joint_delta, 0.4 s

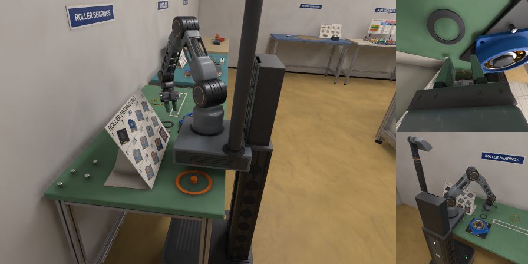R joints 50 35 114 -1 51 -1, 282 -269 98, -23 26 -94, -74 -67 0, 34. Torso joints 585. Base. Camera 8 1005 677, 8 -87 -49, -99 -12 5

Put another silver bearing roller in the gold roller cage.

R405561379585555641500 B500500500
